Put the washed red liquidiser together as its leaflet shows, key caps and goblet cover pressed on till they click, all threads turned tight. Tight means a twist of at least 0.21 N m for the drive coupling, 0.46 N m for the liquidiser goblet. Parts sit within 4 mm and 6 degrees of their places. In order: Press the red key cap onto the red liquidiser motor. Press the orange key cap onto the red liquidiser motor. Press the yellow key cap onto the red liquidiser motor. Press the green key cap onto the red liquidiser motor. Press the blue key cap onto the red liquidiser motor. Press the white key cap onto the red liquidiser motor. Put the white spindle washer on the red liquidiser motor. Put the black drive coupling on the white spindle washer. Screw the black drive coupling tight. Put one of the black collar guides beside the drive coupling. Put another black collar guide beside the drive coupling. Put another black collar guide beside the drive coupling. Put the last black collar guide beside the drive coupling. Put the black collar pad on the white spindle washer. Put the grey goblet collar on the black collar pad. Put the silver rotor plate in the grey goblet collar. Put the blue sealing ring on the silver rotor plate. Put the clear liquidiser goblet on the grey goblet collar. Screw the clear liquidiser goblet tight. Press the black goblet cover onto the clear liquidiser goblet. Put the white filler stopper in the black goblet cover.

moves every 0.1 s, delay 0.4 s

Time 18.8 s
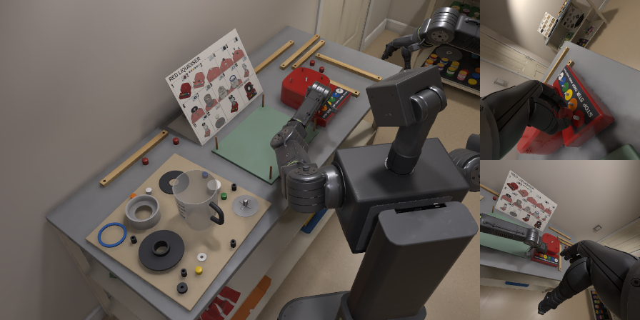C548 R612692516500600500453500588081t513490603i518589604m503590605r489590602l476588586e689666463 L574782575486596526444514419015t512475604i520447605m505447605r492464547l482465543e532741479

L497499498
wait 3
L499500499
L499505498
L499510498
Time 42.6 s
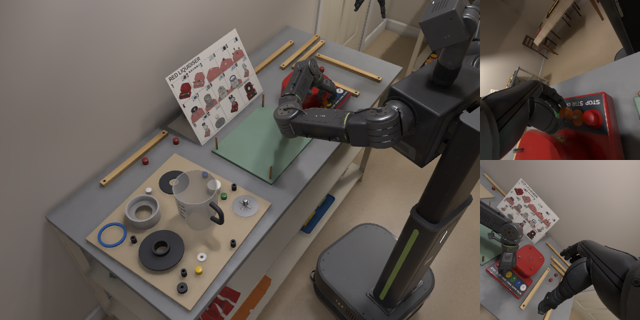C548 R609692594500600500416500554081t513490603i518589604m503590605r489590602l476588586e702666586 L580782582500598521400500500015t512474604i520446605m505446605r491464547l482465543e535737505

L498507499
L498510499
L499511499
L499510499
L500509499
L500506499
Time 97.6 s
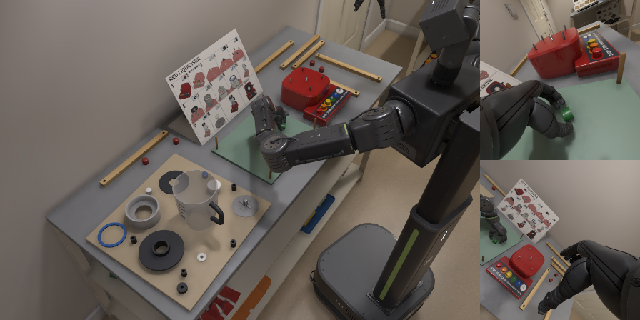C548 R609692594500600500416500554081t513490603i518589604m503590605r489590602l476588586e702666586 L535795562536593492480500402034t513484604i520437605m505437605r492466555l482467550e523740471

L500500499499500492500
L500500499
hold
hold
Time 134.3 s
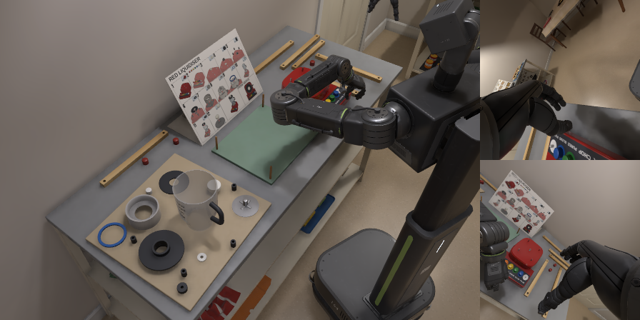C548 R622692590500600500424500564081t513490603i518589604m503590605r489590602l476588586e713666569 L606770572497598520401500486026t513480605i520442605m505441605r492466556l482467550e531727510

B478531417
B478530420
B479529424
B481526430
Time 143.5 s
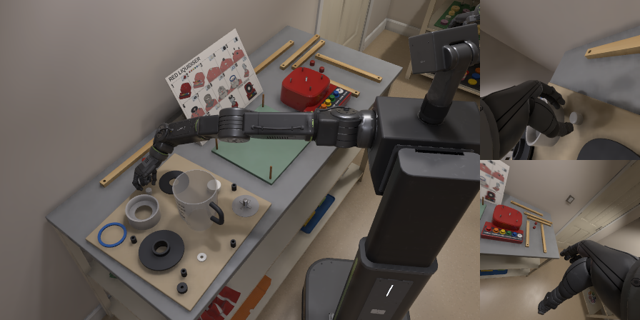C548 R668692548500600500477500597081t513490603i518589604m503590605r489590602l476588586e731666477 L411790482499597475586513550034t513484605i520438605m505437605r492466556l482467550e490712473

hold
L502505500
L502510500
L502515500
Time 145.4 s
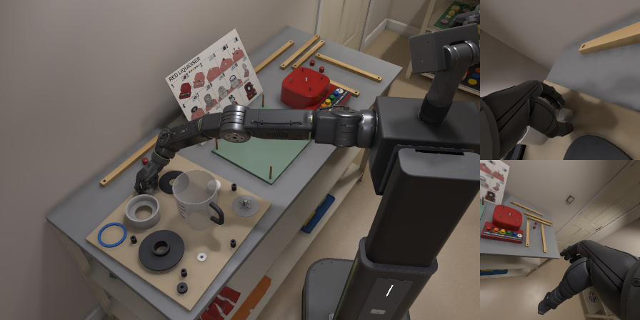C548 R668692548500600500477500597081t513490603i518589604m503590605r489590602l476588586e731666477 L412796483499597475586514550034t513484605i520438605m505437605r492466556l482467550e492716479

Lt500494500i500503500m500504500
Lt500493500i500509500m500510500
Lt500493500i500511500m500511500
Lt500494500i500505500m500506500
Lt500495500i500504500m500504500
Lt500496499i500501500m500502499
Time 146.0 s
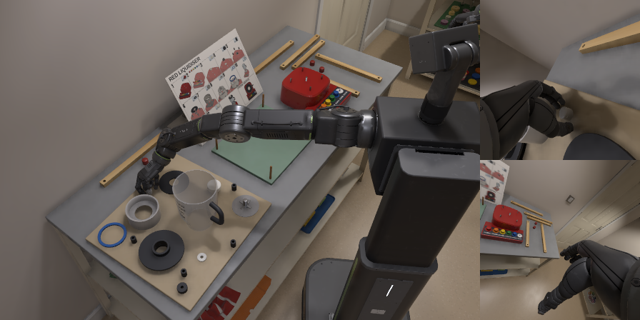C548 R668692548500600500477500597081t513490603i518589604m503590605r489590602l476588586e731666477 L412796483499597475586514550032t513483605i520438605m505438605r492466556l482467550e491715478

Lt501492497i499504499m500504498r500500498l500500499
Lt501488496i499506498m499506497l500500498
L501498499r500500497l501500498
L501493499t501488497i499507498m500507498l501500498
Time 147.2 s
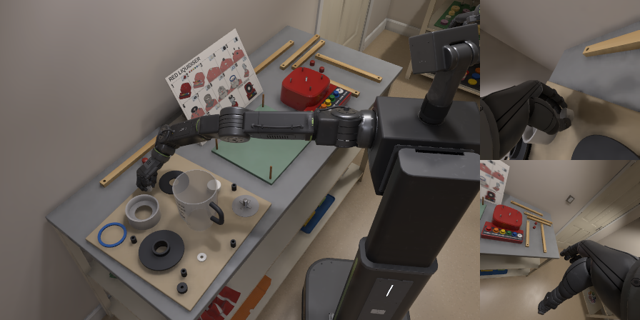C548 R668692548500600500477500597081t513490603i518589604m503590605r489590602l476588586e731666477 L412791482499597475586514550015t513476605i520448605m506448606r492466551l482467546e490712473

L504495501500501500500m499506497r499499499l500499499
L508492505500503500500
Re500500499 L516488513500509500500e498485479
L524486520500514500500r500499499
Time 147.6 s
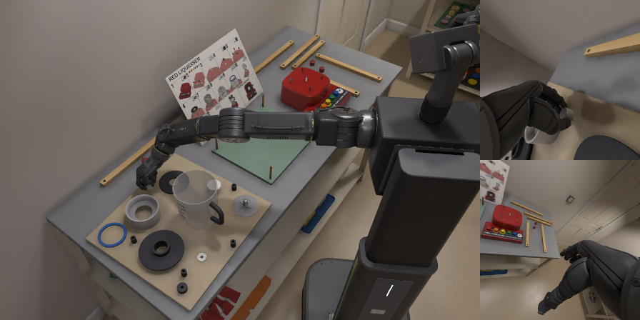C548 R668692548500600500477500597081t513490603i518589604m503590605r489590602l476588586e731666477 L412790483499597475586514550015t513476604i520448605m506448606r492466549l482466544e490712473

L532483529500520500500
L537480535501523500500
L541480538501525500500
L542480538501525500500
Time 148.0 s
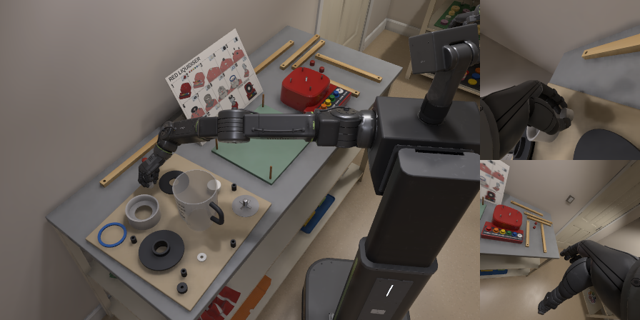C548 R668692548500600500477500597081t513490603i518589604m503590605r489590602l476588586e731666477 L415788485498597475588514546015t513476604i520448605m505448605r491465548l482465543e490710469

L543481538500526500500
L543481538500526499500
L543482537500526499500
L543483537501525499500
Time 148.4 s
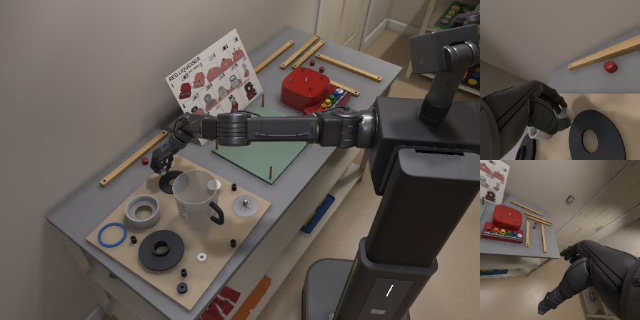C548 R668692548500600500477500597081t513490603i518589604m503590605r489590602l476588586e730666477 L426783496491597476596514522015t513475604i521447605m505449605r492465547l482465543e490703460

L544483536501526499500e502496491
L545484536501526499500e502497491
L546484536500526499500e501499494
L547485535500526500500
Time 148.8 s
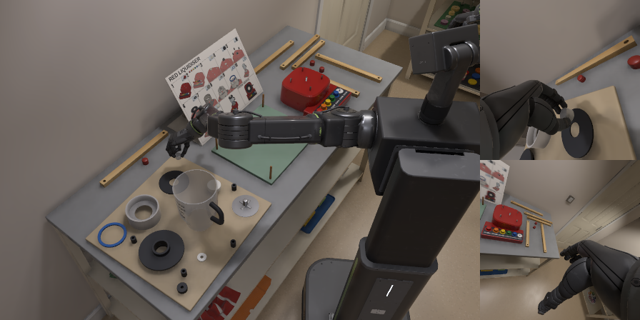C548 R668692548500600500477500597081t513490603i518589604m503590605r489590602l476588586e730666477 L441776510484597480599514491015t513475604i521447605m505449605r492465547l482465543e491698453

L547486535500526500500
L548487534500526500500
L549487534500526499500
L550487533500525499500
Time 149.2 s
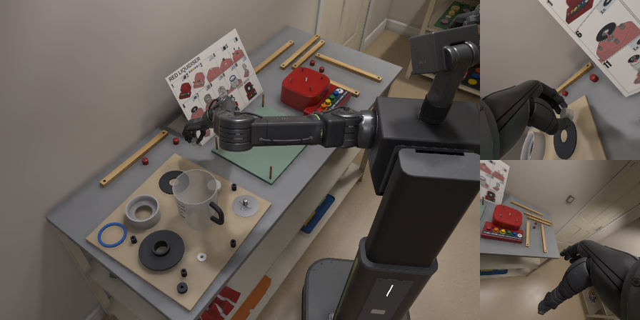C548 R668692548500600500477500597081t513490603i518589604m503590605r489590602l476588586e730666477 L455771522479597486592514464015t513475604i521447605m505449605r492465547l482465543e492697451

L550488533500525499500
L551489533500526499500
L551490532500526499500
L551490532501526500500
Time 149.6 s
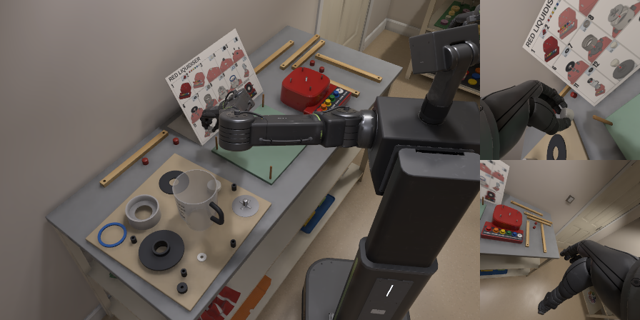C548 R668692548500600500477500597081t513490603i518589604m503590605r489590602l476588586e730666477 L468767532476597491580514442015t513475604i521447605m505449605r492465547l482465543e492697452

L551490531501526500500
L552491530501526500500
L552491530500526499500t501488497i498507498m500505498r500499499
L553492530500525499500
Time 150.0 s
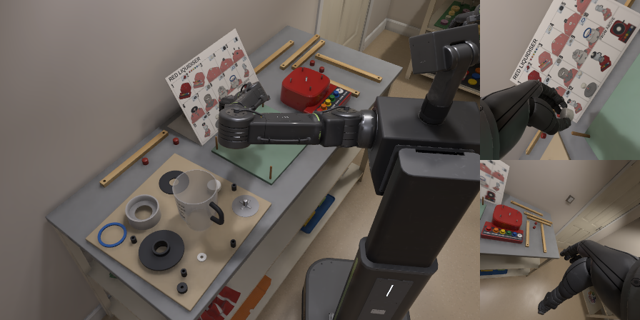C548 R668692548500600500477500597081t513490603i518589604m503590605r489590602l476588586e730666477 L487763544475597498558514420015t513475604i521447605m505449605r492465547l482465543e491698457

L553492529500525500500
L553493529501525500500
L553493528501526500500
L553494528501526499500
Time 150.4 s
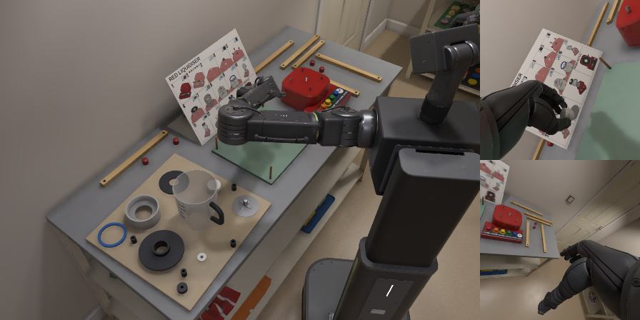C548 R668692548500600500477500597081t513490603i518589604m503590605r489590602l476588586e730666477 L503761554476597505533514406015t513476604i520447605m505449605r492464547l482465543e490701463

L554495527500526499500
L554496527500526499500
L554498527500525500500
L553499528501525500500
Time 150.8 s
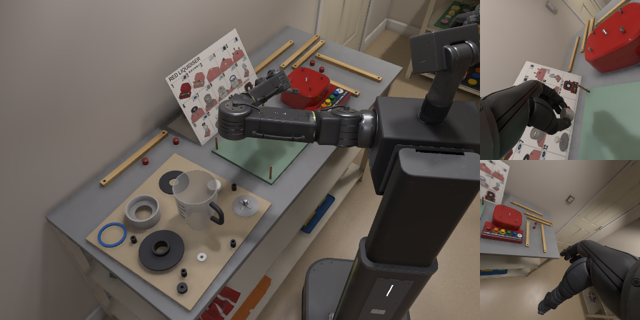C548 R669692548500600500477500597081t513490603i518589604m503590605r489590602l476588586e730666477 L518759563478597511509514401015t513476605i520447605m505449605r492464547l482465543e490704470

L554501528501525500500
L553502528501526500500
L553504528501526500500e516514540
L552505528501526499500
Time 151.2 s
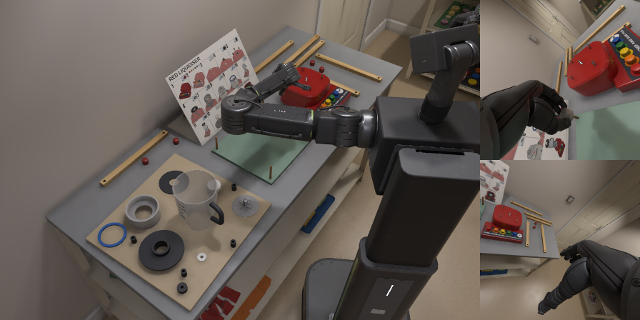C548 R669692548500600500477500597081t513490603i518589604m503590605r489590602l476588586e731666477 L535758572482597517481513403015t513476605i520447605m505449605r492464547l482465543e492709481

L552507528500525499500
L552509529500525500500
L552511529500525500500
L552513530501525500500
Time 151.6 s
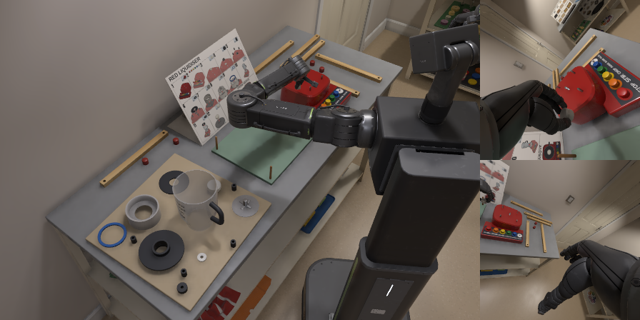C548 R669692548500600500477500597081t513490603i518589604m503590605r489590602l476588586e731666477 L555760583488597522451514414015t513476605i520447605m505449605r492464547l482465543e498716498

L551514530501525499500
L551515530501526499500
L550517530501526500500
L550519529501525500500
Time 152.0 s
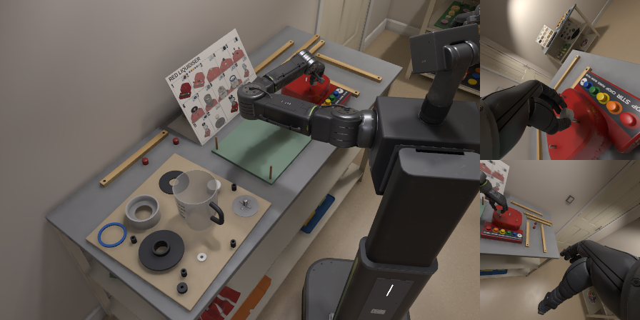C548 R669692548500600500477500597081t513490603i518589604m503590605r489590602l476588586e731666477 L570763591494597523431513428015t513476605i520447605m505449605r492464547l482465543e504719508

L547520528501523500500
L543521525501521500500
L531522518501516500500
L520523510501510500500
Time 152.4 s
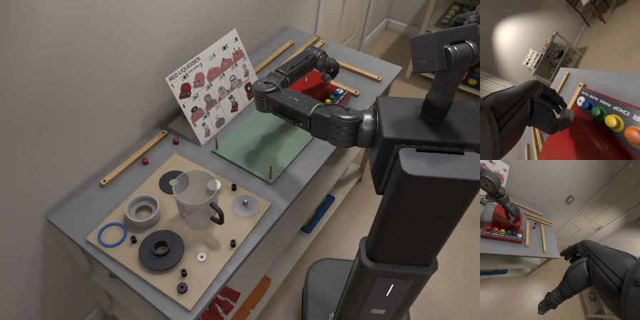C548 R669692548500600500477500597081t513490603i518589604m503590605r489590602l476588586e731666477 L588768602502597524412513454015t513476605i520447605m505449605r492464547l482465543e521725524

L509524504
L503523500t500488497
L500517499
L499510499500500500500
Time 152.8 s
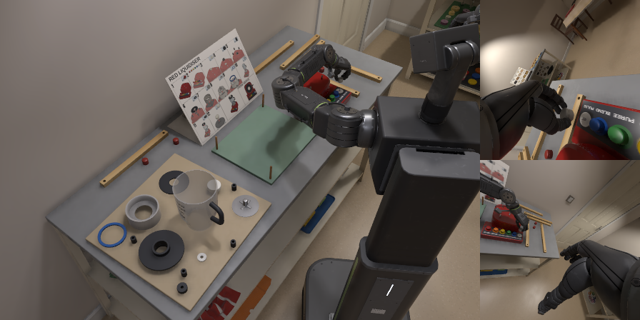C548 R669692548500600500477500597081t513490603i518589604m503590605r489590602l476588586e731666477 L600775609507597524405514473015t513476605i520447605m505449605r492464547l482465543e536730531

hold
hold
hold
hold
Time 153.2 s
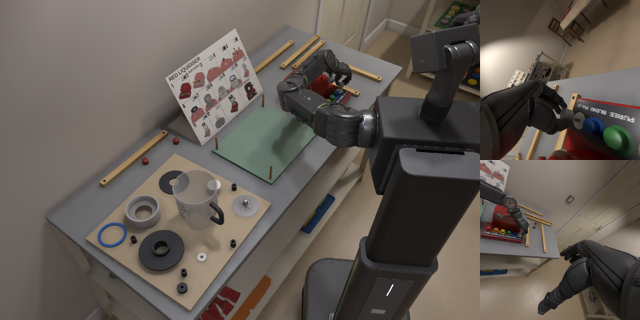C548 R669692548500600500477500597081t513490603i518589604m503590605r489590602l476588586e731666477 L601782610507597524404514474015t512476605i520448605m505448605r492464547l482465543e538733531

hold
hold
L499499498
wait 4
L499503499e503499503
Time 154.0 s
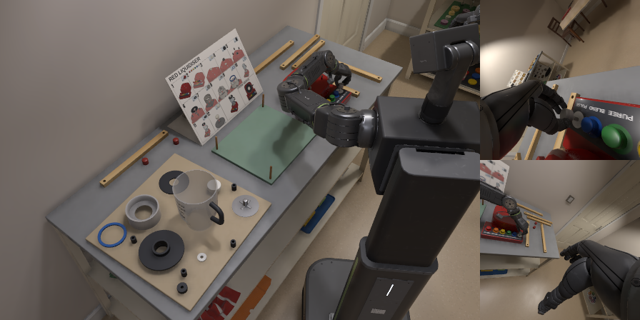C548 R669692548500600500477500597081t513490603i518589604m503590605r489590602l476588586e731666477 L601782610507597524404514474015t512476605i520448605m505448605r492464547l482465543e538733531

L499508500
L499511500
L499512500
L500508499
hold
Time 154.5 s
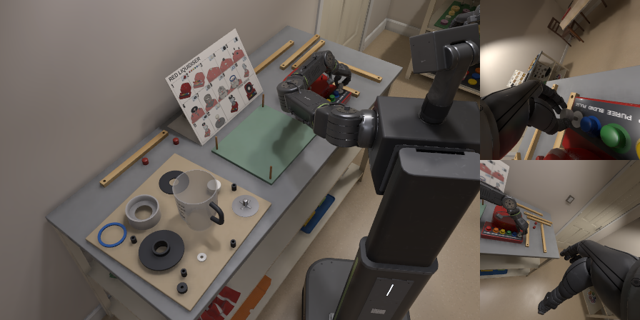C548 R669692548500600500477500597081t513490603i518589604m503590605r489590602l476588586e731666477 L601783610507597524404514474015t512476605i520448605m505448605r492464547l482465543e538733531

hold
Lt502488497i499508498m500504499
hold
hold
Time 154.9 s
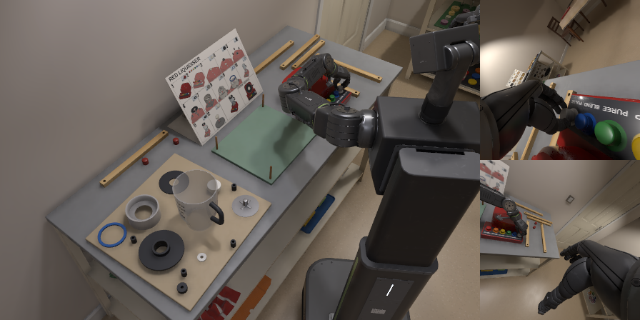C548 R669692548500600500477500597081t513490603i518589604m503590605r489590602l476588586e731666477 L601786610507597524404514474015t512476605i520448605m505448605r492464547l482465543e539735531

L500502499t503483494i498510496m500507497
L500504499t503481494i498511496m500508497
L499508499t503480493i498512495m500509496
L499509498
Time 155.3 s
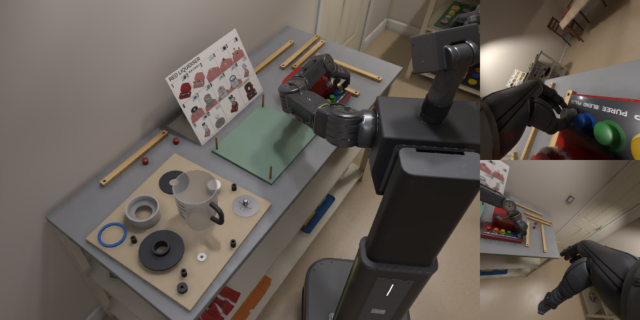C548 R669692548500600500477500597081t513490603i518589604m503590605r489590602l476588586e731666477 L601786610507597524404514474015t512476605i520448606m505448606r492464547l482465543e539735531

L499509498
Lt503480493
L499506499m500510497
Lm500509497
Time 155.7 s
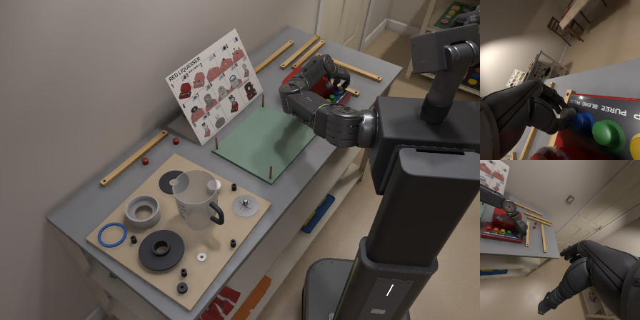C548 R669692547500600500477500597081t513490603i518589604m503590605r489590602l476588586e731666477 L601788610508597524404514474014t512475604i520448605m505448605r492464547l482465543e540736531

L499502499
L499498499
L499496499
L499494498
hold
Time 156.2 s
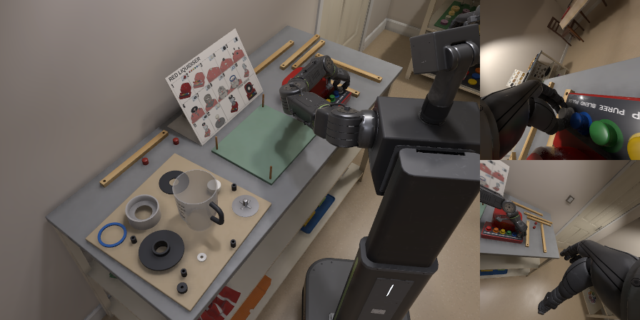C548 R669692547500600500477500597081t513490603i518589604m503590605r489590602l476588586e731666477 L601788610508597524405514474014t511475604i520449605m506448606r492464547l482465543e540736531

hold
hold
hold
Lt502490497i499506498m500505498
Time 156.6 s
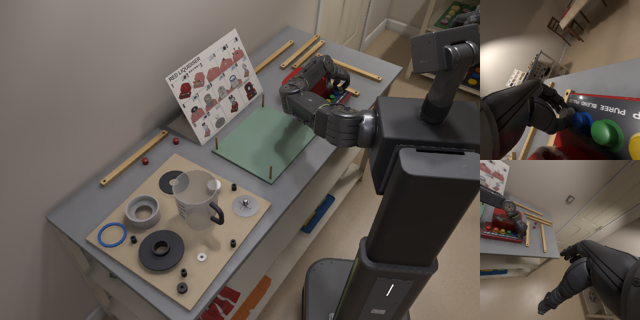C548 R669693548500600500477500597081t513490603i518589604m503590605r489590602l476588586e731666477 L601788610507597524404514474014t512475604i520449605m506448606r492464547l482465543e540736531

Lt500501500i500501500m500501500
Li500499500m500499500
Lt500501500i500498500m500498500
Lt500501500i500498500m500498500
Lt500503500i500497500m500497500
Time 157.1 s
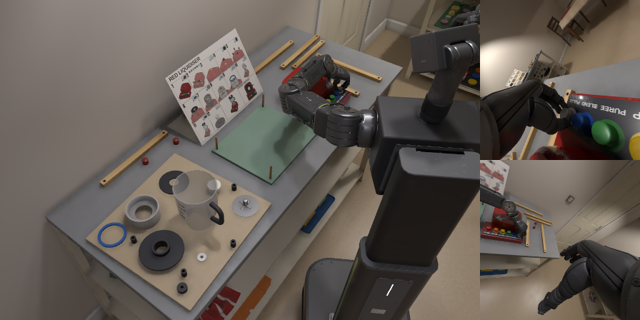C548 R669692548500600500477500597081t513490603i518589604m503590605r489590602l476588586e731666477 L601787610507597524404514474015t512476605i521448605m506448606r492464547l482465543e539735531

Lt500504500i500496500m500494499r500501503l500500501
Lt500502500i499497500m500496499l500502505
L500499499i499498500r500502506
Ll500501502
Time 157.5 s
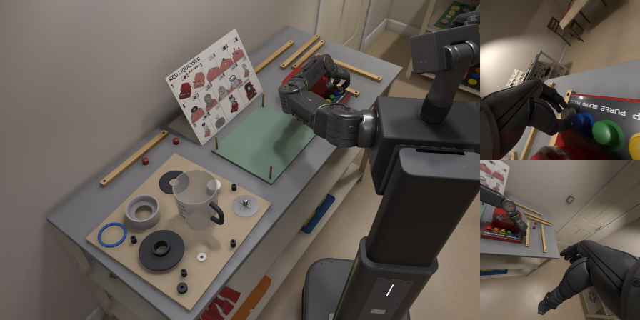C548 R669692547500600500477500597081t513490603i518589604m503590605r489590602l476588586e731666477 L601787610507597524404514474019t512478605i521446605m506446606r492464547l482465543e539735531

L500495499r500500503l500500501
L500489499r500500502l501500501
L499484497r500500502
L497482492500499500500l500500501
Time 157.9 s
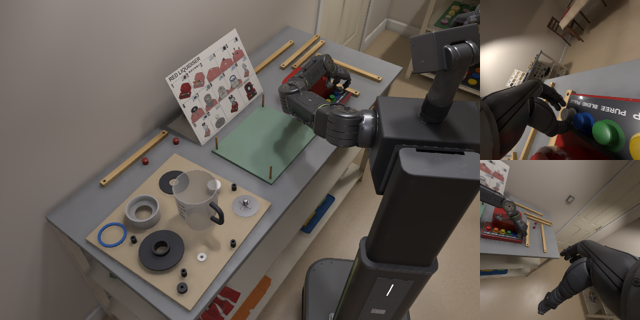C548 R669692548500600500477500597081t513490603i518589604m503590605r489590602l476588586e731666477 L601787610507597524404514474026t512480605i520442605m506441605r492466552l482467547e539735531

L492480484500497500500l500500502
L486478473500495500500r500500501e464486486
L480476462500494500500e454482479
L473474453500493499500
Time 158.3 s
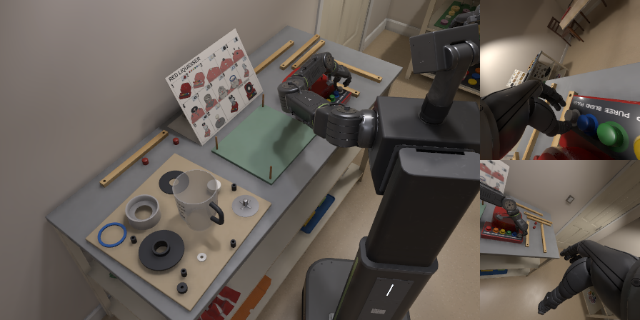C548 R669692548500600500477500597081t513490603i518589604m503590605r489590602l476588586e731666477 L601784610507597524404514474026t512480605i520442605m506441605r492466554l482467548e539734531

L466476450499492499500
L458479451499490499500
L452484455499490500500
L446489460499489500500
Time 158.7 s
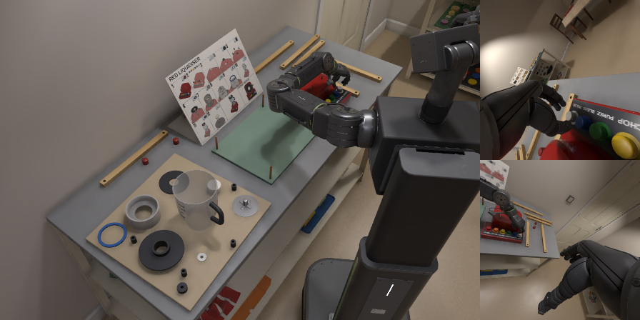C548 R669692548500600500477500597081t513490603i518589604m503590605r489590602l476588586e731666477 L595776600505597525406513468026t512480605i520442605m506441605r492466556l482467550e524728525

L443493464499489500500
L440496468499489500500
L440498471499489500500
L443499473499489500500
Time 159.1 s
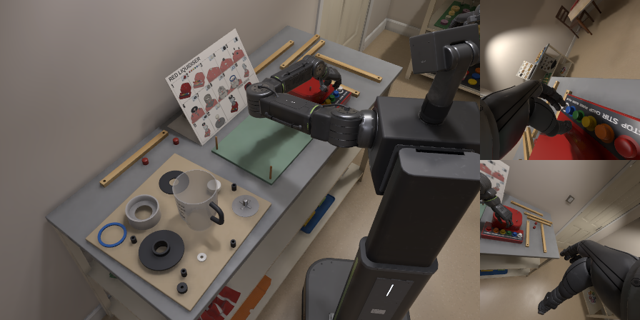C548 R669692548500600500477500597081t513490603i518589604m503590605r489590602l476588586e731666477 L583770587503597525410514459026t512480605i520442605m506441605r492466556l482467550e511724515

L451499477500490500500
L462499482500492500500
L475499488
hold
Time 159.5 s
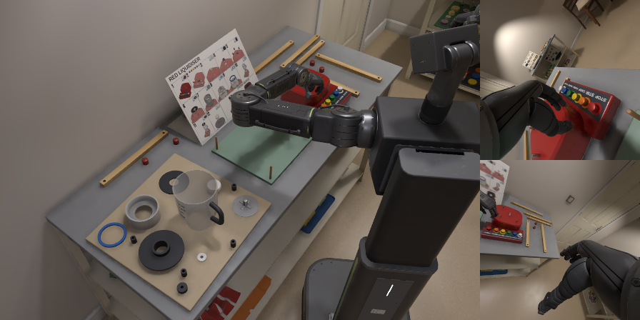C548 R669692548500600500477500597081t513490603i518589604m503590605r489590602l476588586e731666477 L564769577501597525416514448026t512480605i520442605m506441605r492466556l482467550e499719499

L495500497
hold
hold
hold
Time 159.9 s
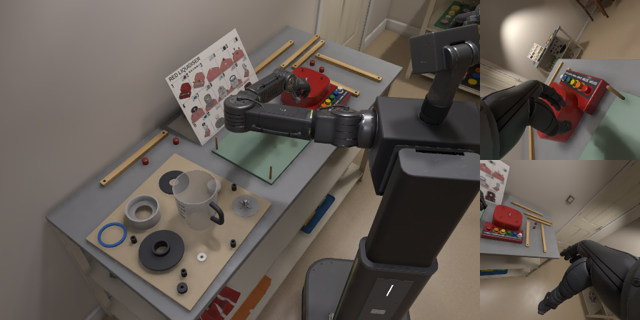C548 R668692548500600500477500597081t513490603i518589604m503590605r489590602l476588586e730666477 L551769571499597526420514441026t512480605i520442605m506441605r492466556l482467550e493713487

hold
hold
L501499499
L502499499
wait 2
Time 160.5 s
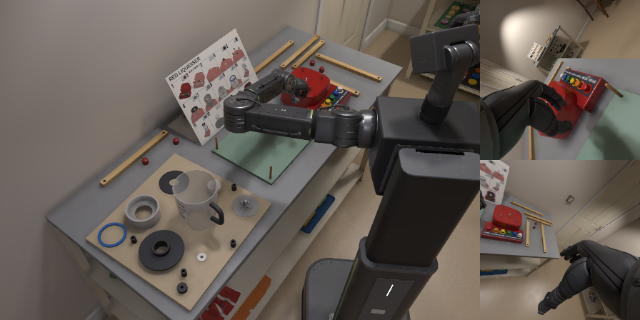C548 R669692548500600500477500597081t513490603i518589604m503590605r489590602l476588586e730666477 L551769571499597525421514441026t512480605i520442605m506441605r492466556l482467550e493713487

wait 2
B503497507
B507492521
L501500500 B513486537
L502500501 B517481550
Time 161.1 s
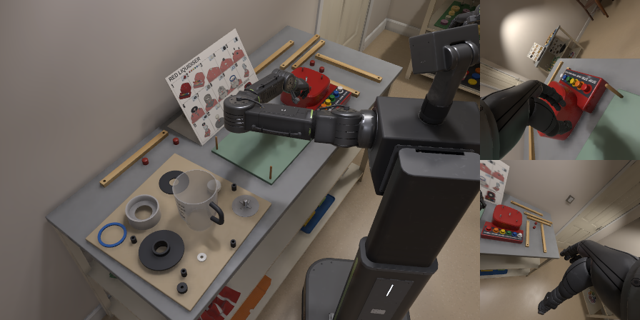C548 R669692548500600500477500597081t513490603i518589604m503590605r489590602l476588586e730666477 L551769571499597525420514441026t512480605i520442605m506441605r492466556l482467550e493713487

B522477561
B525475570
B527473576
B528472578
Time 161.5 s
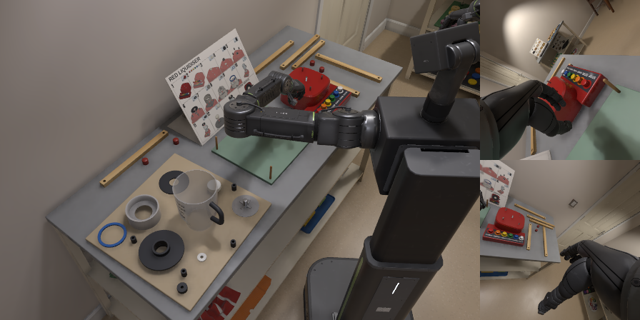C548 R664692556500600500468500595081t513490603i518589604m503590605r489590602l476588586e732666491 L545769569496597525426514434026t512480605i520442605m506441605r492466556l482467550e495714480

B528472577
B526474571
B522477563
B518481551
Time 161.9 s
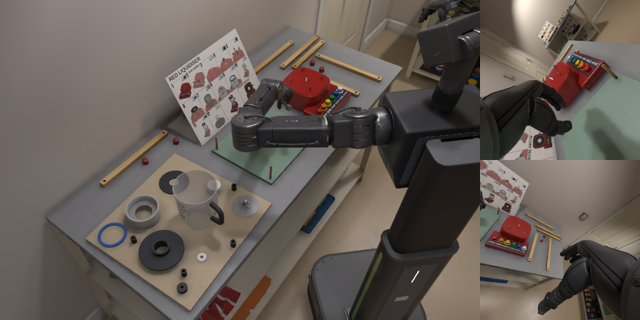C548 R653692571500600500451500587081t513490603i518589604m503590605r489590602l476588586e732666515 L533769562492597524439514422026t512480605i520442605m506441605r492466556l482467550e499714468

B513486538
B508492523
hold
hold
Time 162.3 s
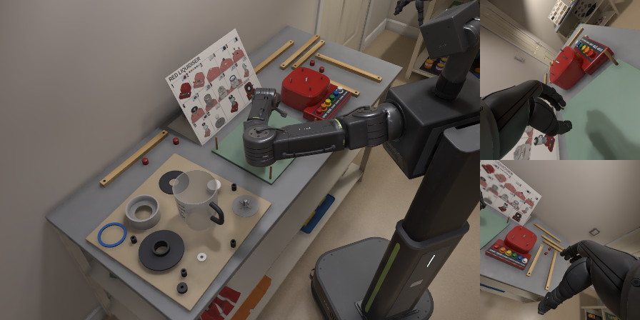C548 R638693585500600500435500576081t513490603i518589604m503590605r489590602l476588586e726666546 L522769553487597522455514412026t512480605i520442605m506441605r492466556l482467550e508713453

hold
hold
hold
hold
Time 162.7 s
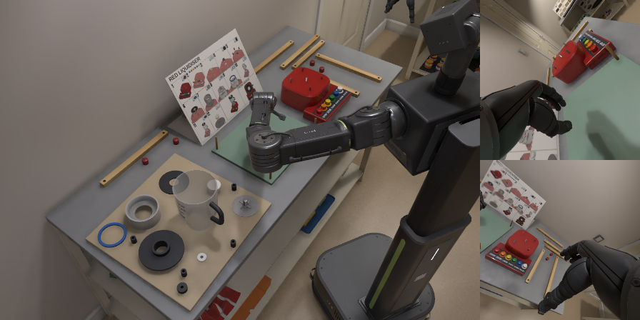C548 R633692588500600500431500573081t513490603i518589604m503590605r489590602l476588586e722666557 L519769550486597521461514409026t512480605i520442605m506441605r492466556l482467550e512713447

Lt501502500i500496501m499502499
Lt500510501i498487502m499512491
Lt500521501i496477501m499520477
Lt500526499i496475498m500519467
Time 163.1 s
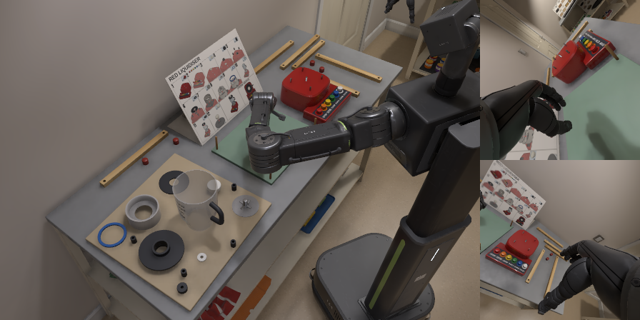C548 R633692588500600500431500573081t513490603i518589604m503590605r489590602l476588586e722666557 L519769550486597521461514409026t512480605i520442605m506441605r492466556l482467550e511714448

Lt501521497i495482496m501510470
hold
Lm500501493
Li499498499m500500496
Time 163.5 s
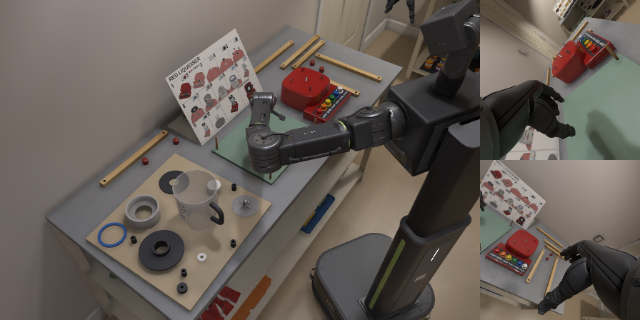C548 R633692587500600500431500573081t513490603i518589604m503590605r489590602l476588586e722666557 L519769550486597521461514409046t512499606i517419607m504461583r492466556l482467550e511713448

Lt500501500
hold
hold
hold
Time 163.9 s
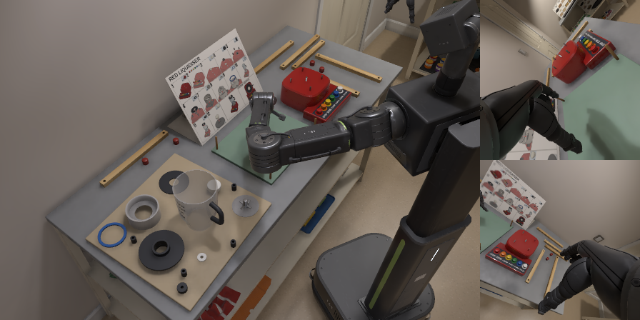C548 R633692588500600500431500573081t513490603i518589604m503590605r489590602l476588586e722666557 L519769550486597521461514409059t513510603i513413605m505464564r492466556l482467550e511713448

L499496496500499500500t500498501i500502501
L497492490500498500500t500493502i500507498
L491488478499495499500t500490499i500512491
L484486466498492499500t500489495i500511488
L478485453498490498500t499488488i500510488
